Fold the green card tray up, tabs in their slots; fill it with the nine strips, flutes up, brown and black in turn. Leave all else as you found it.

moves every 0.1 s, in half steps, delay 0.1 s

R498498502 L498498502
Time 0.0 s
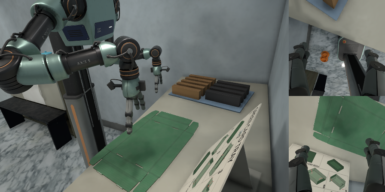C525 R482578386500600500522500598126t500425646i512574647m488574647e405523368 L510614538500600500478500402126t500575645i512426647m488426647e433562555

R498494502 L498494502
R498486502e500488500 L498486502e500488500
R497480504e500484502 L500482502e500480502
R497482504e499486504 L500486502e500482502
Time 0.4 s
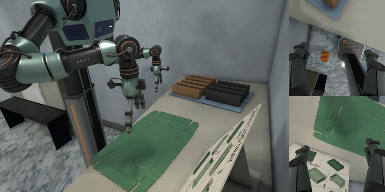C525 R482575386500600500522500598126t500425646i512574647m488574647e405521368 L510612538500600500478500402126t500575645i512426647m488426647e433560555

hold
L498498502
hold
hold
R500498502
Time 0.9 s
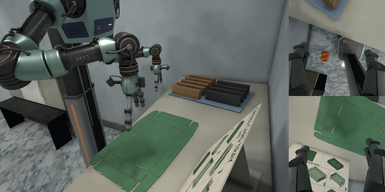C525 R482575386500600500522500598126t500425646i512574647m488574647e405520368 L510612538500600500478500402126t500575645i512426647m488426647e433559555

B500499496
B498496484
B497492468
B495488453
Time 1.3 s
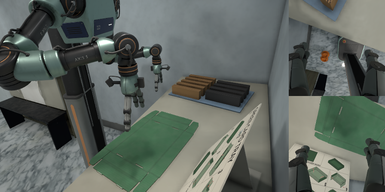C525 R479575384500600500524500597126t500425646i512574647m488574647e398521368 L511612534500600500475500403126t500575645i512426647m488426647e434559553

B494486440
R494500497 B492483430
B492483428
B492482427
